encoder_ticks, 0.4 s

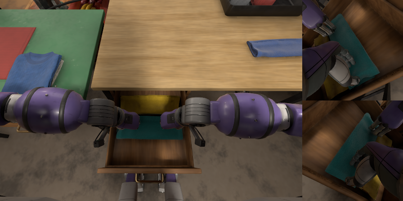R joints 66 47 -90 126 33 -65 -7, 283 -102 721, 14 -37 -92, 5 93 -37, 35, tips 15 22 124, 21 71 125, 4 72 125, -12 71 121. L joints 77 48 -104 126 32 -59 1, 282 112 720, 14 37 -92, -5 93 37, 35, tips 15 -22 124, 21 -72 125, 4 -72 125, -13 -72 121. Torso joints 427. Base. Head 0 66. Camera 148 0 1285, 41 0 -91, 0 -100 0
2793,2586,1019,3478,2420,1309,1972,35,15,22,124,21,71,125,4,72,125,-12,71,121,2919,2599,870,3485,2412,1375,2056,35,15,-22,124,21,-72,125,4,-72,125,-13,-72,121,427,0,0,2048,2049,2798

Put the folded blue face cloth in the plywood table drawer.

2812,2598,1037,3528,2445,1273,1987,35,15,22,124,21,72,125,4,72,126,-12,71,121,2956,2607,872,3534,2442,1339,2070,35,15,-22,124,21,-72,125,4,-72,125,-13,-72,121,427,0,0,2048,2049,2798
